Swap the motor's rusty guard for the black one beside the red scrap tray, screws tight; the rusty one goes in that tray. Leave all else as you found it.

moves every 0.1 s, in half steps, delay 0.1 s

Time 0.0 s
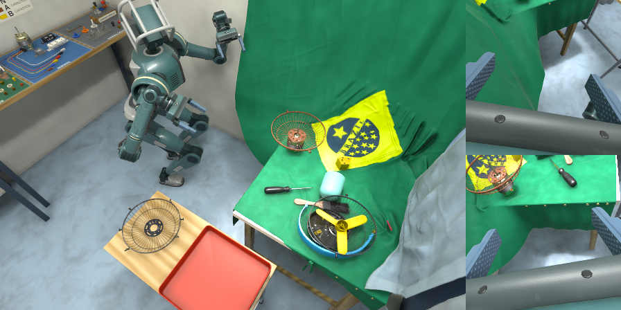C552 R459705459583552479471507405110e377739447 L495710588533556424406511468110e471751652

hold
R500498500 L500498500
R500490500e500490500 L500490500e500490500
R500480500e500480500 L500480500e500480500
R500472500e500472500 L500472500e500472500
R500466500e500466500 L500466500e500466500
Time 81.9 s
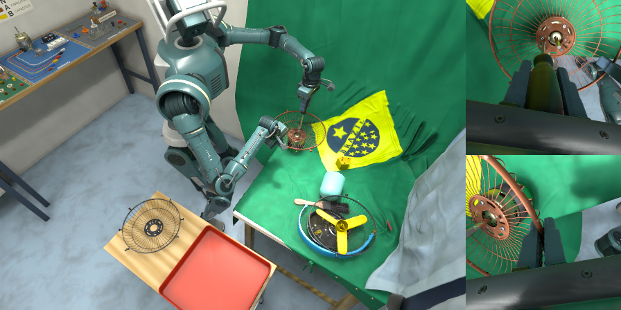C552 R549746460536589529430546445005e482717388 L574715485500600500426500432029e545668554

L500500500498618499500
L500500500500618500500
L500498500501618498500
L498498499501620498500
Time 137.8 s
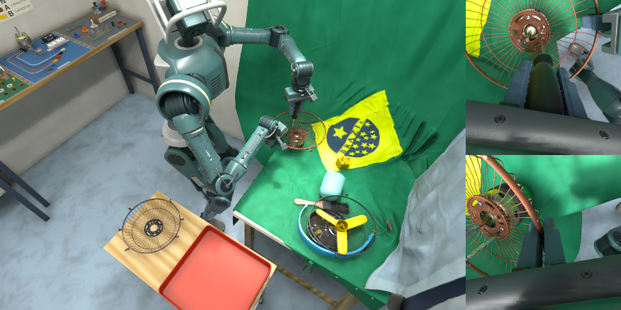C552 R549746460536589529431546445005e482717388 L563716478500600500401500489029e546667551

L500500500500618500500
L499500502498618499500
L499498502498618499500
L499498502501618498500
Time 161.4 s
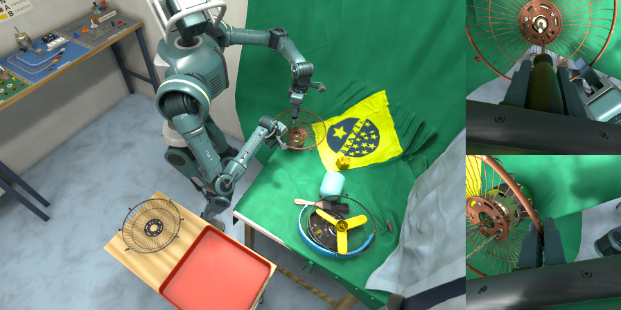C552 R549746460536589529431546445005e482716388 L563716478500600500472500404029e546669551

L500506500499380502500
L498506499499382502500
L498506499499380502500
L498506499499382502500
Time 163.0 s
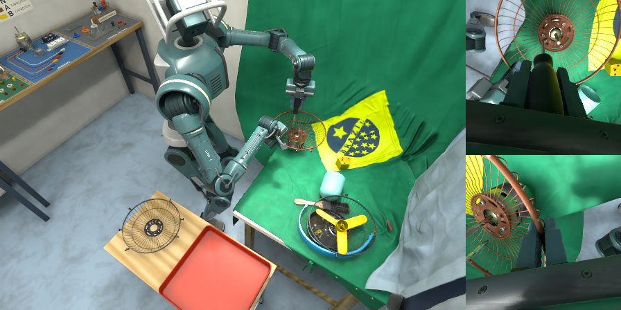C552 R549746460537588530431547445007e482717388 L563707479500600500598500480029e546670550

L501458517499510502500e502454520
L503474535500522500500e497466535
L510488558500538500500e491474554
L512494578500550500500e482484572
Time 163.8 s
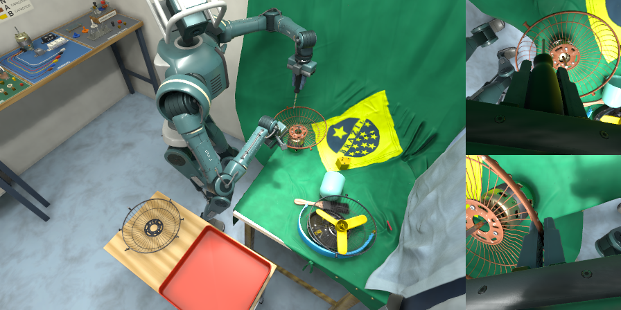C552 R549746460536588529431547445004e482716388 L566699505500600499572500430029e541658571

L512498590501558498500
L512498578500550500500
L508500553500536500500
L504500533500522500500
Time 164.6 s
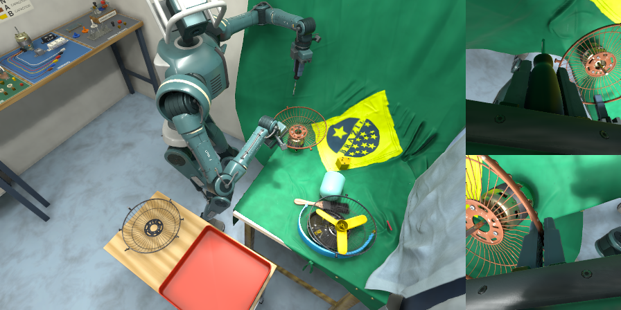C552 R549746460536588529431547445004e482716388 L569698526499600500532500405029e530658589

hold
R501494498
R499488497
R497482495
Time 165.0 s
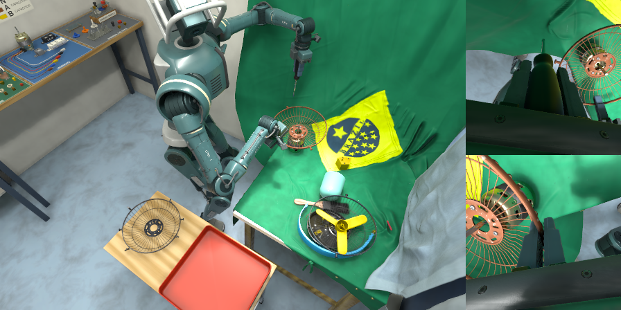C552 R549745460536588529431547445004e482716388 L569698526500600500532500405029e530658589

R497476495
R497470497
R499466497
R501458498
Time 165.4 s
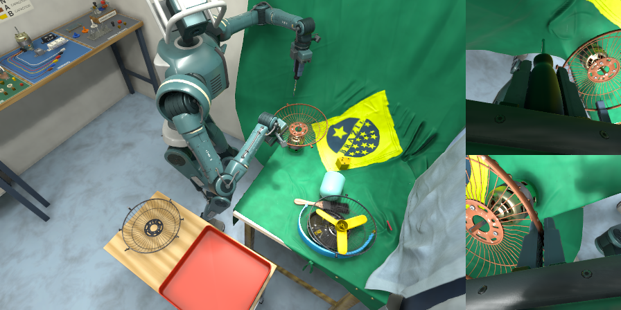C552 R548740459536588529431547445004e483715387 L569698526500600500532500405029e530658589

R502450501
R501452503
R500460500e516496508
R500472500
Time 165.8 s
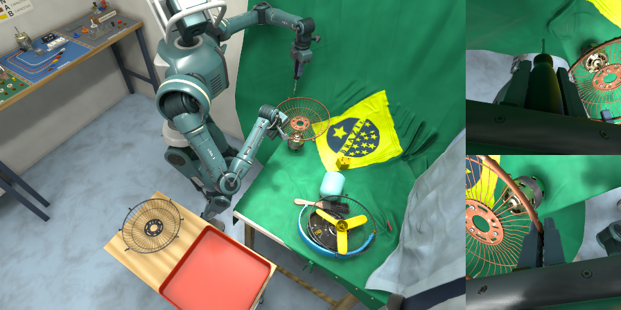C552 R548730459536588529431547445004e487713387 L569698526500600500532500405029e530658589

R500484500
hold
R500498500
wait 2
Re495508509
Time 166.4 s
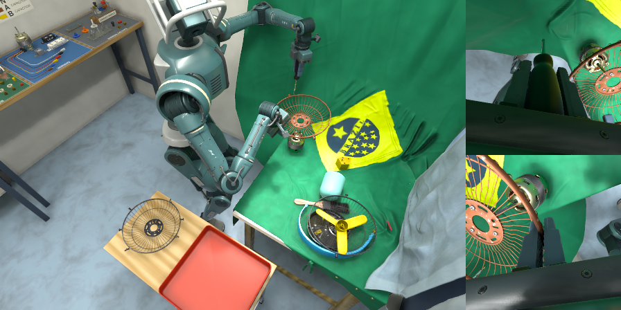C552 R548727459536588529431547445004e489712388 L569698526500600500532500405029e530658589

Re485524525
Re480534540
Re480532540
hold
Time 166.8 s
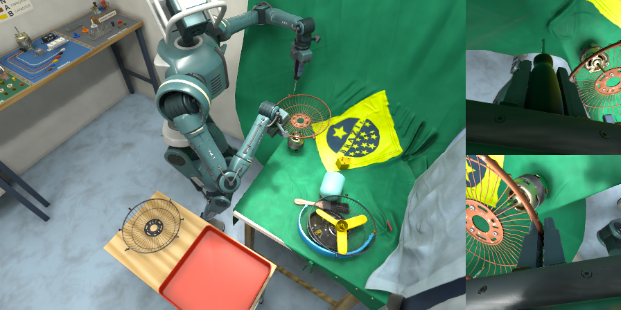C552 R548727459536588530431547445004e487717393 L569698526500600500532500405029e530658589

hold
hold
R499498489499502502500
R500498475499504504500
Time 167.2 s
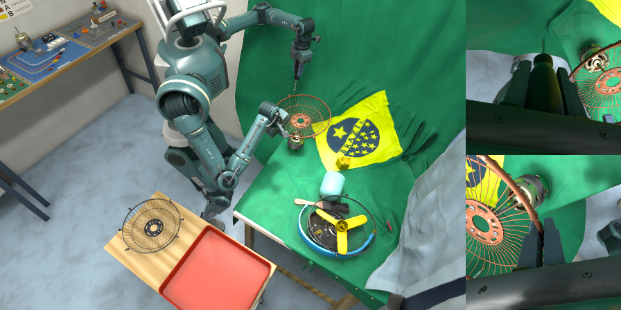C552 R548727459536588529431547445004e485719396 L569698526500600500532500405029e530658589

R499500453496508505500
R498500430495510509500e485490470
R495500408494514511500e476486458
R492500392494518511500e470470433
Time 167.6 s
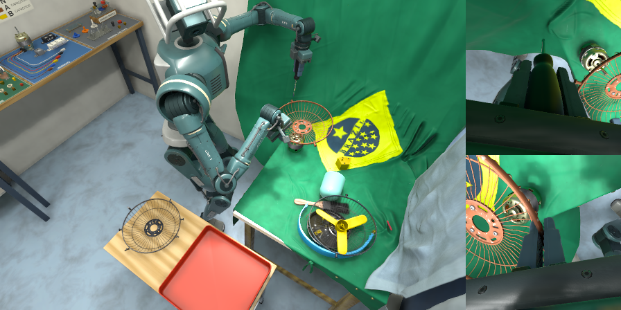C552 R548727449534591525426542447004e484717391 L569698526500600500532500405029e530658589

R487498386495520509500e461458420
R483498385496520505500
R480498388499520504500
R475498391499520502500
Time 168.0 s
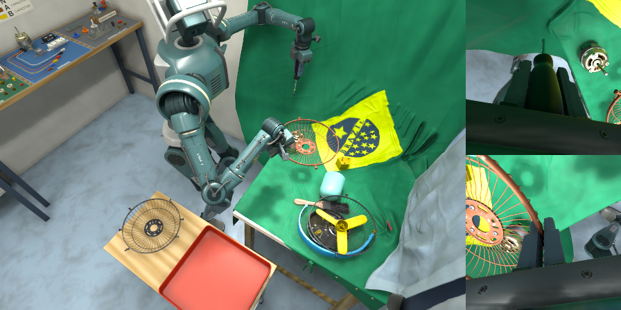C552 R545726425531594517417535458004e475710375 L569698526500600500532500405029e530658589

R471498398500520500500
R465496402498520499500e423464460
R460496405498520499500e422464470
R457498408500520500500e418460475
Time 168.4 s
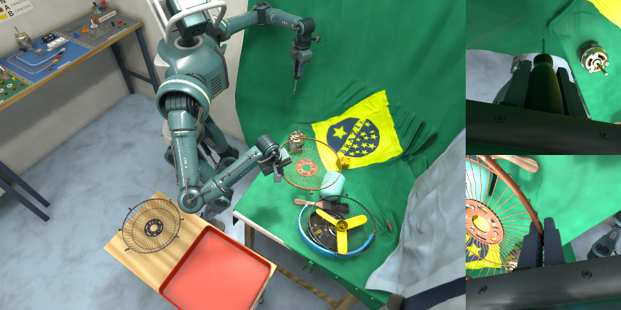C552 R539726401532594513411534471004e458702364 L569698526500600500532500405029e530658589

R452498410500520500500e417462483
R446496415498520499500e420480501
R441496419497522501500e423498516
R435498422499522502500e427510529
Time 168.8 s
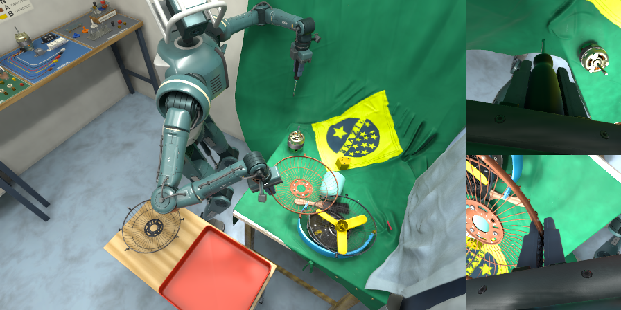C552 R529725382534594508408535485004e439695361 L569698526500600500532500405029e530658589

R430498424500520500500e430520538
R425500429500520500500
R421502434499522502500
R415508438499522502500
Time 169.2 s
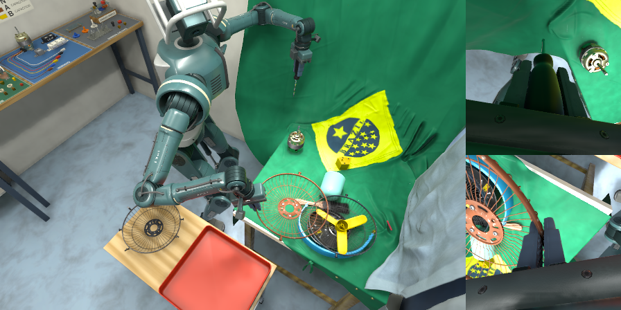C552 R514724365535594503406535499004e424698369 L569698526500600500532500405029e530658589

R412520441499520502500
R406534446500520500500
R401548448500522500500e446524581
R396558451499522502500e455524584
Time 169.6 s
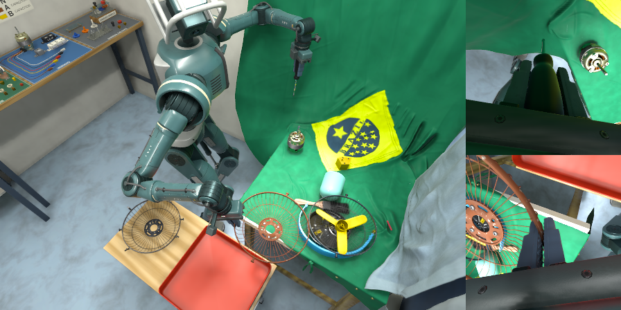C552 R495728352534594497407534513004e410701381 L569698526500600500532500405029e530658589

R392562456499520502500e457514578
R389564461500520500500e459506573
R387562465500520500500e465502566
R391562468498518499500e474500559
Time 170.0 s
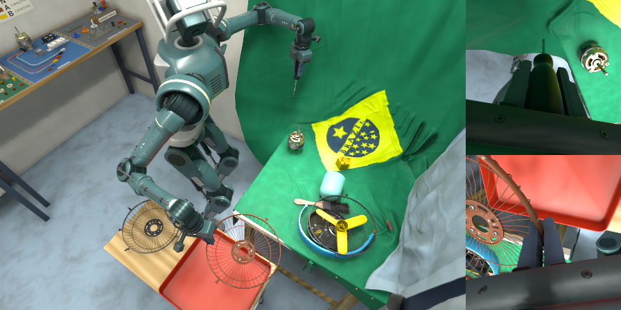C552 R472742341533594492410534528004e400705398 L569699526500600500532500405029e530658589

R407562475498516499500e484502547
R423560483500512500500e493504534
R448556491499508502500
R470548494
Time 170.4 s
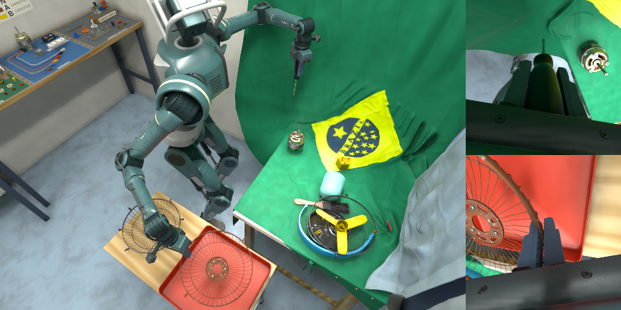C552 R451756335532594488414535538004e396705408 L569698526500600500532500405029e530658589

R488532498500502500500
R496518499
R500508500
hold
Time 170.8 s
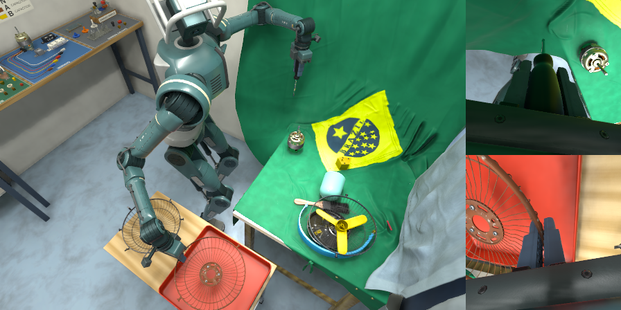C552 R447764334531594487415534541004e397706410 L569698526500600500532500405029e530658589

hold
R507508498
R516520497
R521532494
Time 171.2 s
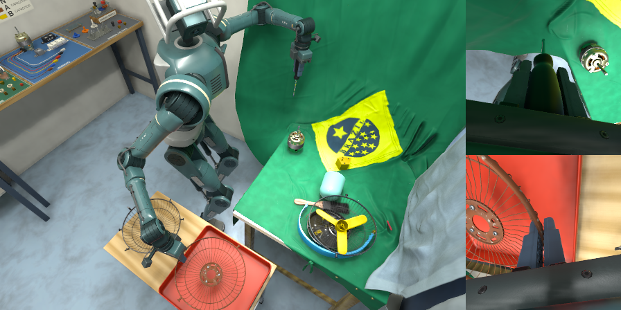C552 R447765334531594487415534540004e398707410 L569698526500600500532500405029e530658589

R521538494
R514544496
R504546499
R500544500
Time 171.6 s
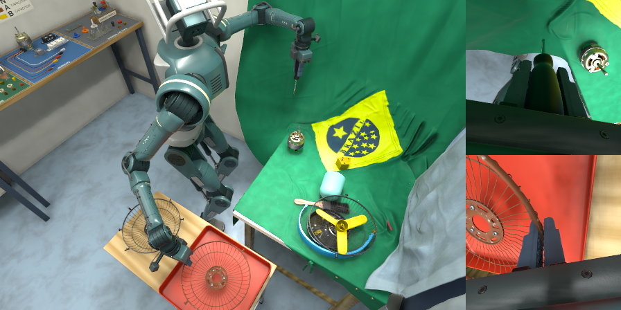C552 R451773333531594487415534541004e401710408 L569698526500600500532500405029e530658589

R499540502
R499530502e513514504
R499520502
R500514500
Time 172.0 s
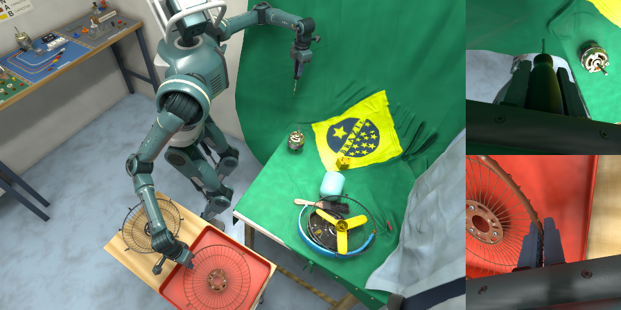C552 R451782333531594487415534541004e404713408 L569698526500600500532500405029e530658589

R500510500
R500508500
R500508500
R500506500
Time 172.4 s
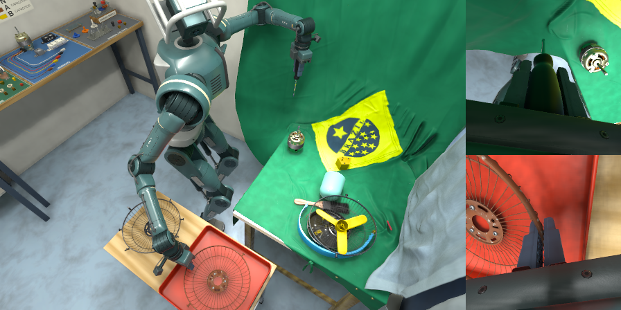C552 R451784333531594487415534541004e405714408 L569698526500600500532500405029e530658589

R501502498500500500518
hold
hold
hold
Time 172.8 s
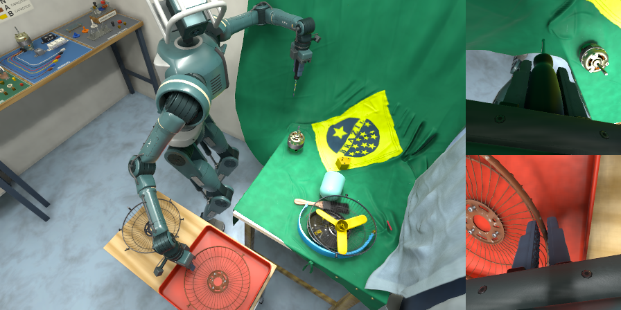C552 R451785333531594487415534541016e406714408 L569698526500600500532500405029e530658589

hold
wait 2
R499498502
R497492501
R493480502
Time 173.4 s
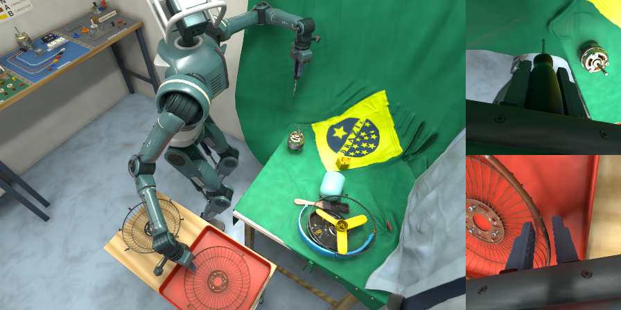C552 R451785333531594487415534541022e406714408 L569698526500600500532500405029e530658589

R488468504
R485456508
R483446507
R484448505
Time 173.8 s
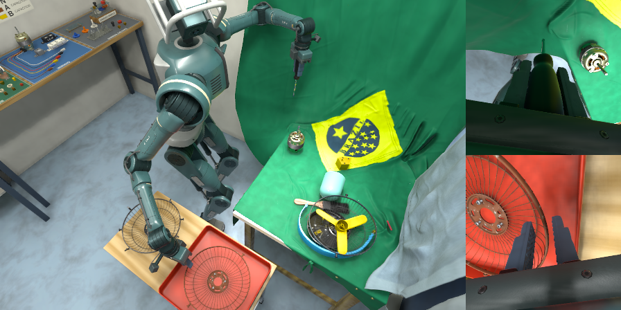C552 R449777334531594487415534541022e402711410 L569698526500600500532500405029e530658589

R485456506
R490470505e491492509
R495482503
R499492502
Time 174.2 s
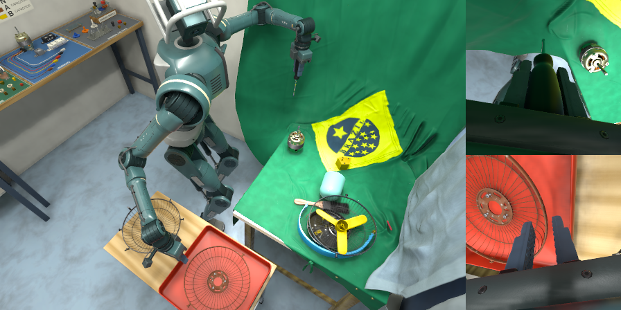C552 R446768336531594487415534541022e398707411 L569698526500600500532500405029e530658589

hold
hold
B500500499
B500500493
B500500482
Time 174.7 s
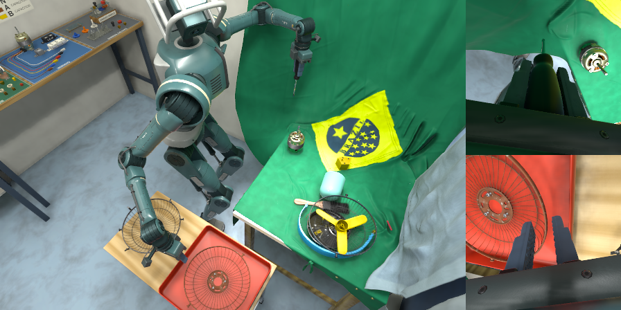C552 R445768336531594487415534541022e397707412 L569698526500600500531500405029e530658589

B500501469
B500501457
B500501446
B500501437
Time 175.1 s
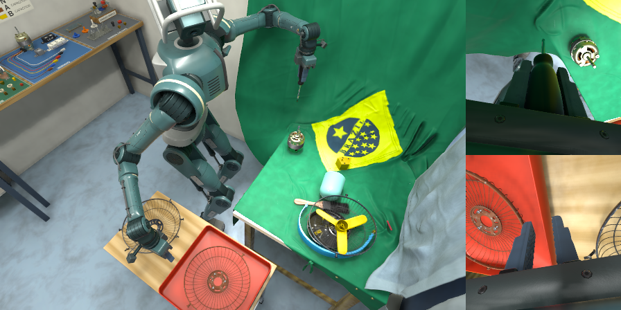C552 R429768337530594484420534550022e391707417 L573698513500600500521500402029e539658582

B500501431
B500501428
B500501426
B500501427
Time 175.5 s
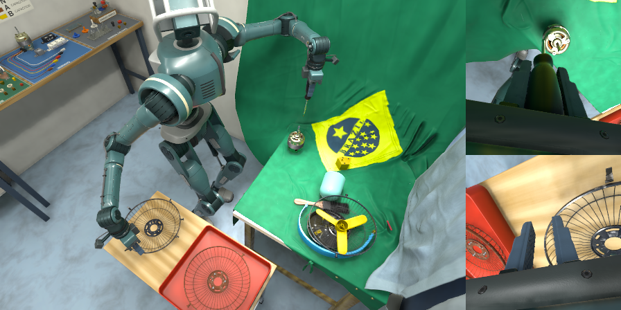C552 R399768345526594478432534565022e379707431 L576698487500600500500500400029e557658561

B500501429
B500501436
B500500444
B500500453
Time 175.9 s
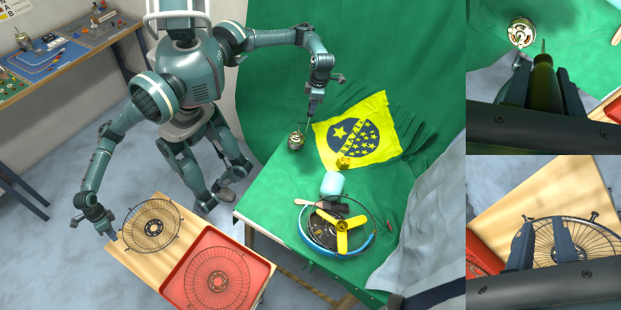C552 R371768359521594473448534578022e369707448 L574698461500600500479500402029e571658537

B500501464
B500501476
B500500489
hold
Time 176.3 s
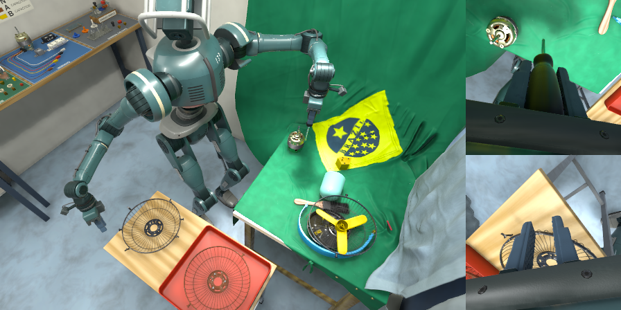C552 R359768368518594471456534583022e365707457 L571698449500600500469500405029e576658523

hold
hold
hold
hold
R506500508500498500513
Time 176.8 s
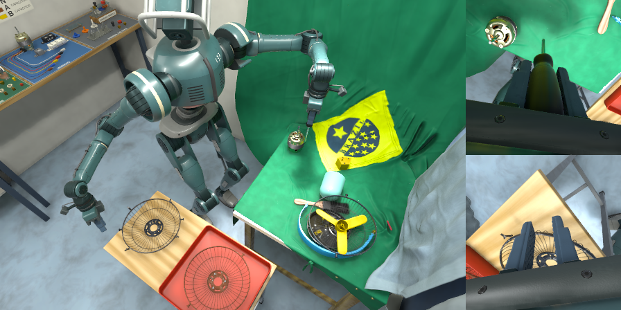C552 R359768368518594471455534583022e365707458 L571698449500600500469500405029e576658522

R512498521498498499500
R523498539498496499500
R536500556496492499500
R547504573495490496500
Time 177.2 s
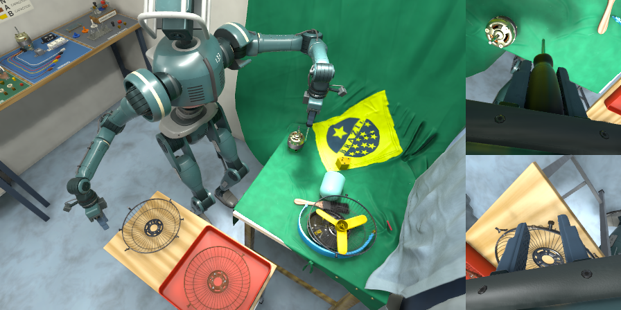C552 R362767372518594470454535582035e367707463 L571698448500600500469500405029e576658522

R554508583495490496500e547488581
R557514589495488496500e557484582
R556520586495488496500e559478576
R548522577495490496500e554478564
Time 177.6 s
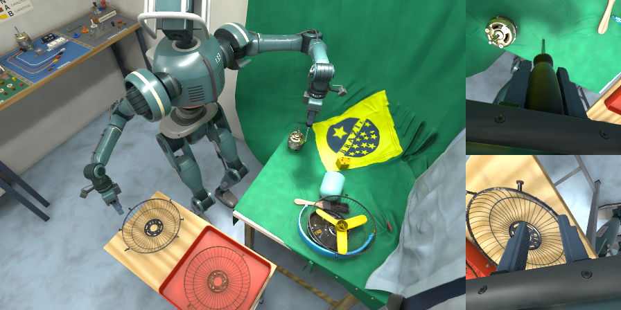C552 R373769390523592468448539576035e376703480 L571698449500600500469500405029e576658522

R540520564496492499500e534472551
R530514544498494499500e512470534
R516510527498496499500e501478517
R507506511
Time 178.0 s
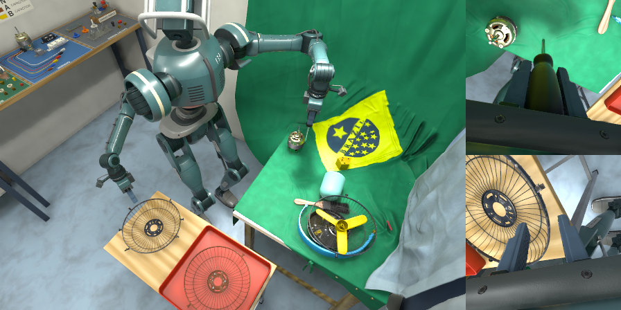C552 R382773404525591467444542572035e384697492 L571698449500600500469500405029e576658522

hold
hold
R501506498
R504512495
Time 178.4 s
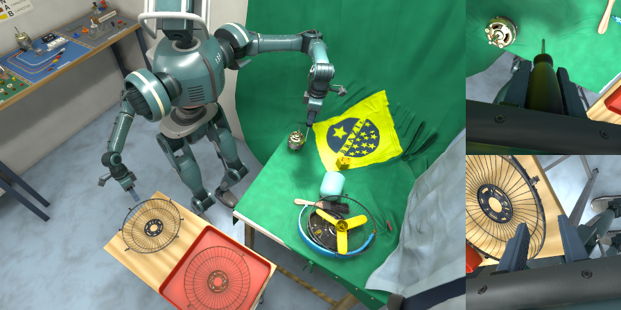C552 R382774406526591467444542571035e384696493 L571698449500600500469500405029e576658522

R505522491
R506530487
R508534482e487516477
R508536482e477510475
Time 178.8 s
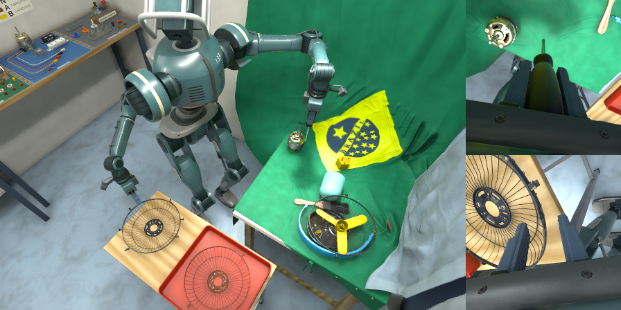C552 R384780403526591467444542571035e384699490 L571698448500600500469500405029e576658522

R509534486
R508528488501500498465
R505518491
R502508494
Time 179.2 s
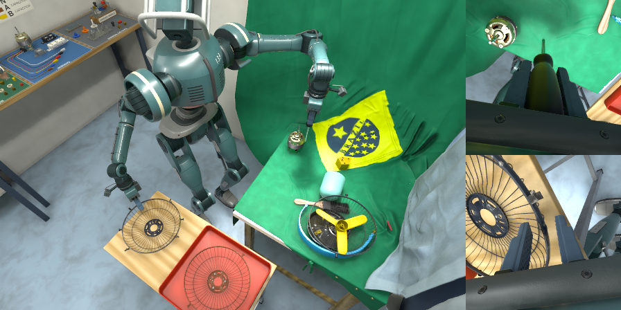C552 R386786400527591467444542571025e381702486 L571698449500600500469500405029e576658522

R501502498
hold
hold
hold
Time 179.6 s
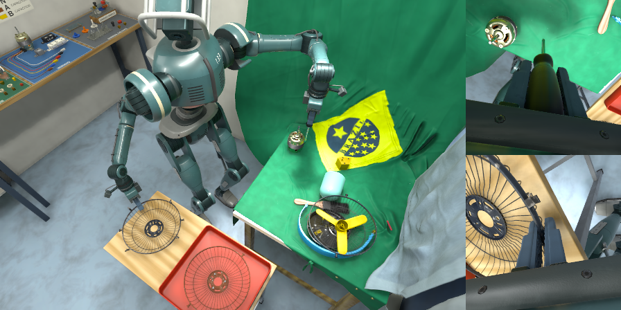C552 R386787399527591467444542571006e381703485 L571698448500600500469500405029e576658522

hold
R500496500
R500486500
R500472500
R501456498
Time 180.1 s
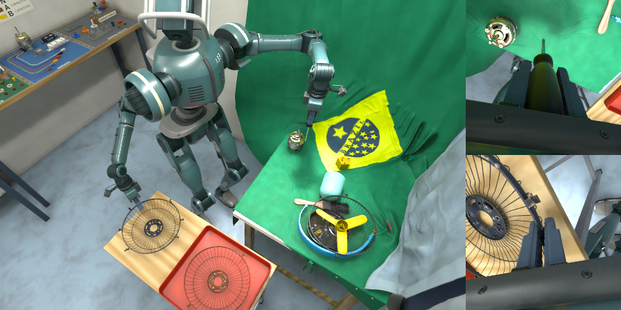C552 R386785400526591468444542571006e381703485 L571698448500600500469500405029e576658522

R501444498498500499500
R500442500e497478516
R500450500
R501464498
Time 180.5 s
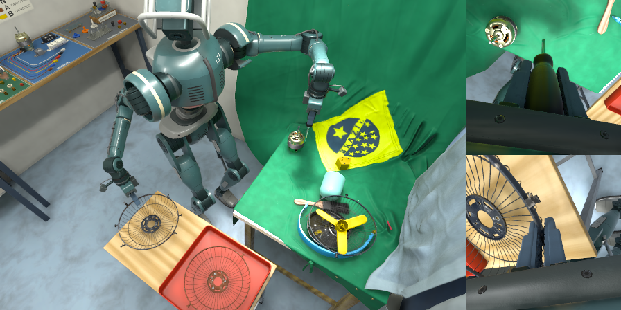C552 R386774400526591467444542571006e379698488 L571698448500600500469500405029e577658522

R501478498
R501488498
hold
hold
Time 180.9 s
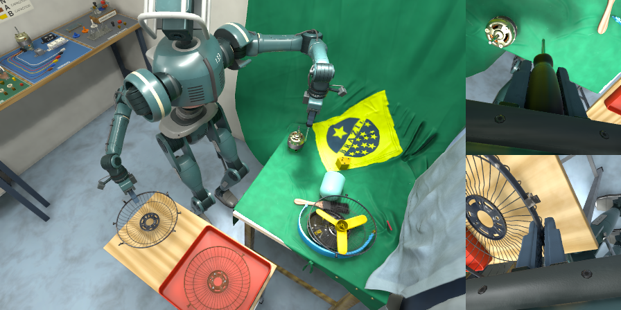C552 R386769400526591467444542571006e378696489 L571698448500600500469500405029e576658522

hold
R508492488498498499500
R518484472498496499500e494516481
R533472450501492498500e504542463
R549458428501490498500e494554441
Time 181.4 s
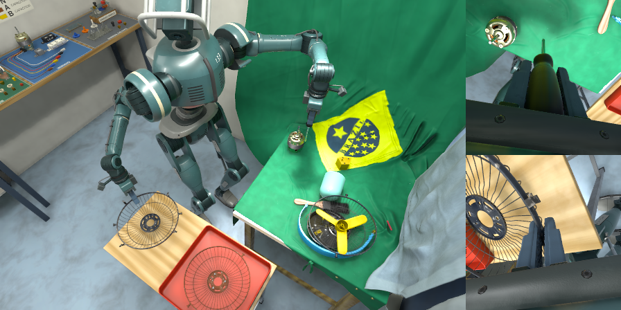C552 R388768397527591468442542570006e378697487 L571698449500600500469500405029e576658522

R567444406498486499500e473554411
R578440397499484497500e463554382
R587436396499482497500e468550363
R590434401499480497500e474536350
